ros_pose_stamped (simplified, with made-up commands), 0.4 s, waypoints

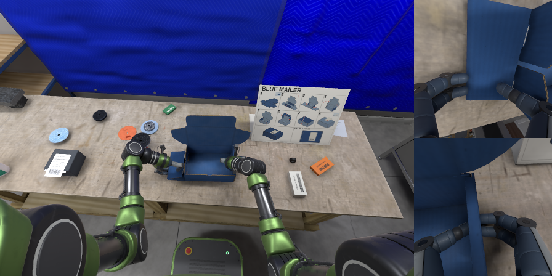R 540 -113 916, 56 -11 -82, -4 -99 10, 4, tips 0 -19 128, 12 2 128, -12 2 128. L 460 188 917, 3 -30 -95, 2 -95 30, 43, tips 0 30 130, 12 -31 131, -12 -31 131. Base. Head 3 57. Camera 98 5 1792, 54 3 -84, 5 -100 0
right_pose: {position: {x: 0.5399, y: -0.1129, z: 0.9157}, orientation: {x: 0.954, y: -0.005, z: 0.296, w: 0.055}}
right_gripper: {position: 0.0039}
right_thumb: {thumb_x: 0.0000, thumb_y: -0.0191, thumb_z: 0.1278}
right_index: {index_x: 0.0115, index_y: 0.0020, index_z: 0.1276}
right_middle: {middle_x: -0.0115, middle_y: 0.0018, middle_z: 0.1282}
left_pose: {position: {x: 0.4597, y: 0.1883, z: 0.9174}, orientation: {x: 0.988, y: 0.011, z: 0.011, w: 0.154}}
left_gripper: {position: 0.0433}
left_thumb: {thumb_x: 0.0000, thumb_y: 0.0298, thumb_z: 0.1296}
left_index: {index_x: 0.0115, index_y: -0.0306, index_z: 0.1313}
left_middle: {middle_x: -0.0115, middle_y: -0.0306, middle_z: 0.1309}
base: {forward: 0.0000, left: 0.0000, turn_left: 0.000}
head: {pan: 0.050, tilt: 1.000}

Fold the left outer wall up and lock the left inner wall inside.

right_pose: {position: {x: 0.5390, y: -0.1138, z: 0.9027}, orientation: {x: 0.946, y: -0.006, z: 0.317, w: 0.064}}
right_gripper: {position: 0.0000}
right_thumb: {thumb_x: 0.0000, thumb_y: -0.0044, thumb_z: 0.1189}
right_index: {index_x: 0.0115, index_y: -0.0053, index_z: 0.1231}
right_middle: {middle_x: -0.0115, middle_y: -0.0067, middle_z: 0.1228}
left_pose: {position: {x: 0.4602, y: 0.1823, z: 0.9523}, orientation: {x: 0.949, y: 0.005, z: 0.025, w: 0.314}}
left_gripper: {position: 0.0254}
left_thumb: {thumb_x: 0.0000, thumb_y: 0.0258, thumb_z: 0.1286}
left_index: {index_x: 0.0115, index_y: -0.0266, index_z: 0.1303}
left_middle: {middle_x: -0.0115, middle_y: -0.0266, middle_z: 0.1299}
base: {forward: 0.0001, left: 0.0000, turn_left: 0.000}
